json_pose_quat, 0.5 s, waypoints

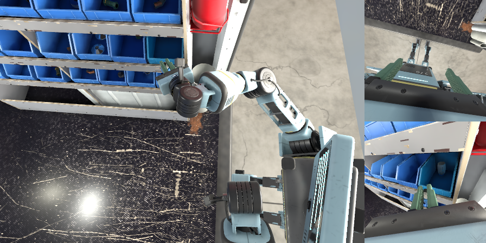R 628 -442 840, 47 -81 -34, -86 -51 1, 10. L 355 -30 752, -16 0 -99, 0 -100 0, 110. Camera 510 -45 1448, 6 -30 -95, -100 -9 -4
{"right": {"position": [0.628, -0.442, 0.840], "rotation": [0.290, 0.713, -0.404, 0.494], "gripper": 0.010}, "left": {"position": [0.355, -0.030, 0.752], "rotation": [0.001, 0.997, 0.000, -0.080], "gripper": 0.110}}

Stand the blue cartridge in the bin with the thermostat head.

{"right": {"position": [0.627, -0.446, 0.848], "rotation": [0.298, 0.704, -0.413, 0.496], "gripper": 0.000}, "left": {"position": [0.356, -0.030, 0.752]}}
